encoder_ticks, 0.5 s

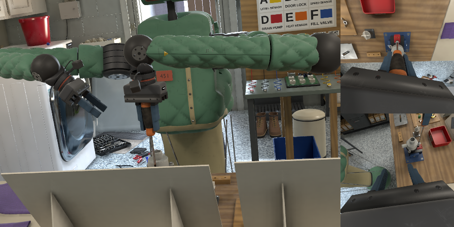R joints 118 72 -111 133 -52 51 138, 552 -192 244, 0 71 -70, 100 0 0, 55. L joints 94 29 -82 110 97 -97 64, 682 -11 221, 0 0 -100, -29 -96 0, 29. Torso joints 630. Camera 1869 259 584, -95 -17 -27, -14 98 -12
3390,2868,784,3559,1452,2628,3623,55,3123,2381,1110,3295,3147,940,2777,29,630

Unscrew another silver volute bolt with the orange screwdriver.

3391,2868,785,3558,1454,2629,3624,55,3109,2378,1129,3295,3136,924,2065,0,629
